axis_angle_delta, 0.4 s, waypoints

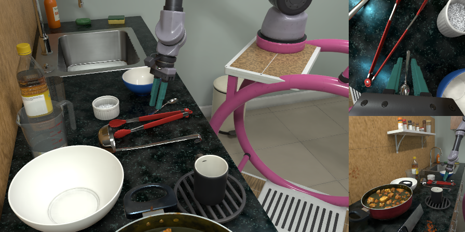R 511 331 35, 8 31 -95, 97 -25 0, 21. Camera -32 1160 640, 41 -73 -55, -87 -49 0

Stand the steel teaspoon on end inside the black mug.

position: 0.1 0.0 -1.9; rotation: 0.35 -0.49 -0.80 0.7
